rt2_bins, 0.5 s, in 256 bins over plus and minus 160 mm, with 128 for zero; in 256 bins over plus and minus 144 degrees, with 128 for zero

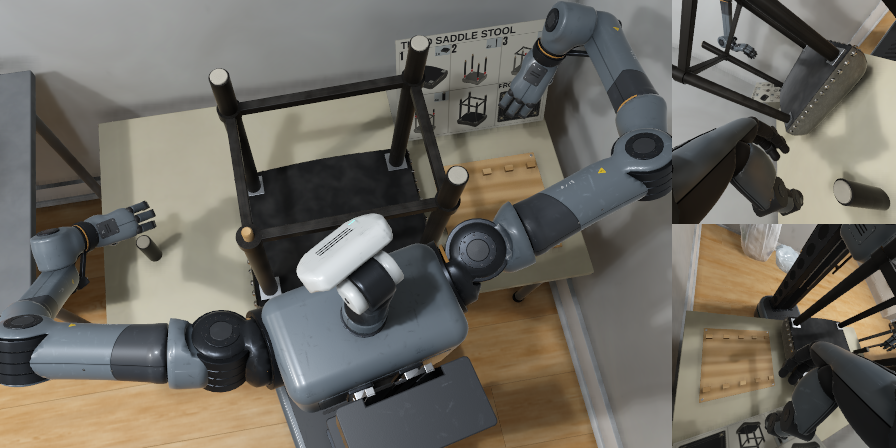R 416 -549 372, 27 -25 -93, -52 78 -36, 53, tips 17 12 123, 27 81 124, 6 81 124, -16 82 121. L 511 361 211, 41 -15 -90, 2 99 -16, 53, tips 17 -12 123, 27 -81 125, 6 -81 125, -16 -81 121. Base. Camera -111 105 1550, 32 -12 -94, -37 -93 0

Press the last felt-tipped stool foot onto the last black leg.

0 128 128 128 128 128 128 115 128 128 128 128 128 128 128 128 128 128 128 128 130 138 79 135 128 130 114 128 128 128 128 128 128 128 128 128 128 128 128 128 128 128
